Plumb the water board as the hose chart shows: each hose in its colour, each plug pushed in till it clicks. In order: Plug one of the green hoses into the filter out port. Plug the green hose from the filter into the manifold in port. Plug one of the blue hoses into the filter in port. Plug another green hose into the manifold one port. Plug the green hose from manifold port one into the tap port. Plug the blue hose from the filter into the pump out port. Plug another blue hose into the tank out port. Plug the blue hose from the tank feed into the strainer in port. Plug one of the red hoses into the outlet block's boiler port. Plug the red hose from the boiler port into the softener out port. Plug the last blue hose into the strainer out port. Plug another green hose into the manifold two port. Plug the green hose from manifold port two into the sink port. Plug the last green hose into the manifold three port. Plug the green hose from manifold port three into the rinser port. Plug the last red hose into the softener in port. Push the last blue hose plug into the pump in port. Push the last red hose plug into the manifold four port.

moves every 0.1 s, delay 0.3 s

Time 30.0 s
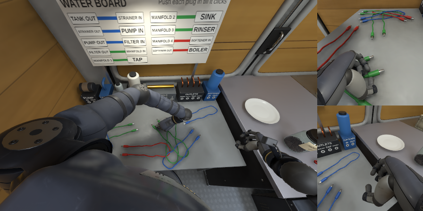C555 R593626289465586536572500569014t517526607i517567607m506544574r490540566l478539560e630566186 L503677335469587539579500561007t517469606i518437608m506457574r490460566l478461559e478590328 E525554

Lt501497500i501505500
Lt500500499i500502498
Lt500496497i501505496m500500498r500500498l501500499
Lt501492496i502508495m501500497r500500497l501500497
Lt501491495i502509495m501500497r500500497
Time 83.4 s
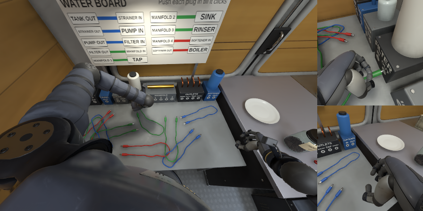C555 R593626289465586536572500569014t517526607i517567607m506544574r490540566l478539560e630566186 L463667371511586550599485504000t517459606i519450607m507455563r490458557l478459551e428571337 E525554

Lt500503499m500501504r500500502
Lm500500502
L500500499r500500502
L501500496r500500502
L502499494t500496501i500505500
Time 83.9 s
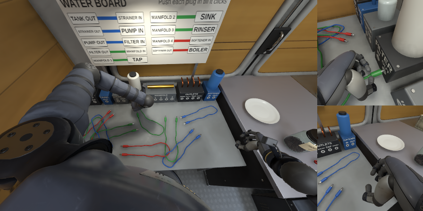C555 R593626289465587536572500569014t517526607i517567607m506544574r490540566l478539560e630566186 L463667371511586550599485504005t518468606i518439608m507457574r490460564l479461559e428571337 E525554

hold
Lt500496500i501505500
Li501505500
Lt500498500i501505500
Lt500498500i500504499
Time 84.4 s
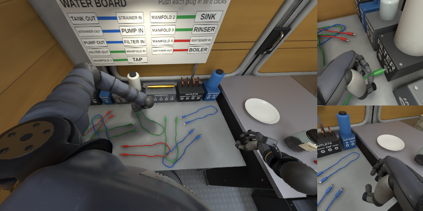C555 R593626289465586536572500569014t517526607i517567607m506544574r490540566l478539560e630566186 L464667369511586550599486504000t518464607i519444608m507457574r490460566l479461559e428571337 E525554

Lt500498500
Lt500496500
Lt500495500i500501500
Lt500499499i500501499
L500500503t501493495i502508495m500500498r500500498l500500499
L500499510t502485489i503515489m500500497r500500497l500500498
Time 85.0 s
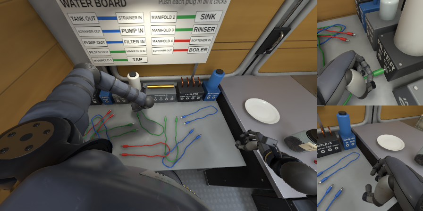C555 R593626289465586536572500569014t517526607i517567607m506544574r490540566l478539560e630566186 L464667369511586550599485504000t518460607i519448608m507457574r490460566l479461559e428571337 E525554

L500499516t504478484i505520484m500500497r500500497l501500497
L501499517m500500497r500500497l501499497
L501500514m500500497r500500497
L500500508t503480485i504519485m500500497r500500497l500500498
L500501500t504479484i505520484m500500497r500500497l500500498
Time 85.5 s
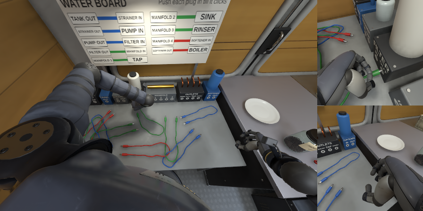C555 R593626289465586536572500569014t517526607i517567607m506544574r490540566l478539560e630566186 L464666373511586550599486504000t518459606i520450607m507457571r490460563l479461557e429570337 E525554

L499503487m500500497l500499498
L499503480t504478484m500500497r500499497l500499498
L499502486m500500497l500499498
Li505519484m500499498l500499498
Lt503480486i504518486m500499498r500499499
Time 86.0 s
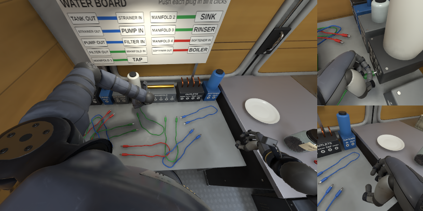C555 R593627289465587536572500569014t517526607i517567607m506544574r490540566l478539560e630566185 L464666374511586551599486504000t518459606i519450607m507456567r490460559l479460554e429570337 E525554

Lt504479484i505519484l500499499
Lr499498499
Lt504478484
hold
hold
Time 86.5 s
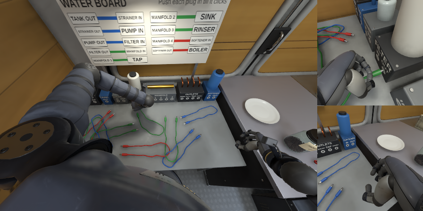C555 R593626289465586536572500569014t517526607i517567607m506544574r490540566l478539560e630566186 L464667371511586550599485504000t517459606i519450607m507455563r490458556l478458551e428571337 E525554

Lt504479484
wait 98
Lt504480485i505518485
Lt502489492i502509492m500500502r500501502l500501501
L500499501t500505498i499493498m499501507r500502507l501501504
L500499503t500513500i498484501r500502505l501502508
L500501505t500514502i498484502m500501506r500501503l501502506
L500504506r500500502l500501504
L500506503m500500504
L500506501r500500502
Lr500500502
